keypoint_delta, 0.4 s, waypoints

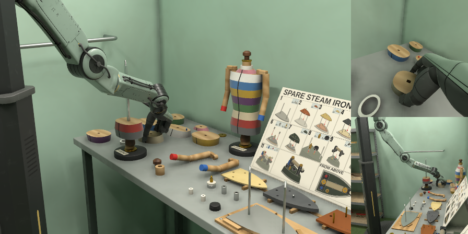R -114 574 1777, -36 91 19, 48 1 88, 50, tips 19 9 149, 19 103 150, 8 53 89, -13 48 80. Base. Camera 598, -1 27 96, 100 2 0

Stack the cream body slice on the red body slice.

R500500499508500517492500486t501521499i502480499m500500493r500500494 B500500500
